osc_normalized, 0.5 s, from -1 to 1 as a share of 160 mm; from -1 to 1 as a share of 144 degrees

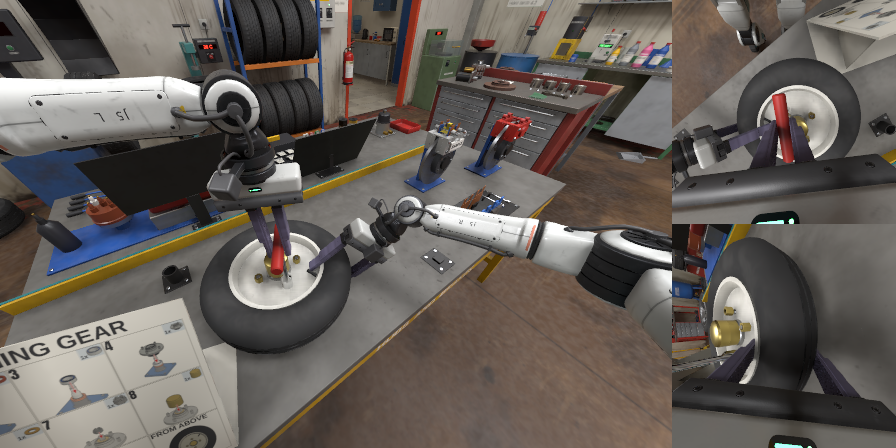R 497 18 877, -9 70 -71, 9 -71 -70, 94. L 441 111 1033, -2 -5 -100, -13 99 -4, 21. Base. Head 0 43. Camera 153 0 1367, 73 0 -68, 0 -100 0

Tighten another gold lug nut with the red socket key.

[0.000, 0.000, 0.000, 0.000, 0.000, 0.000, -0.31, 0.004, 0.006, 0.004, 0.005, -0.006, -0.305, 0.05, 0.000, 0.000, 0.000, 0.000, 0.000]
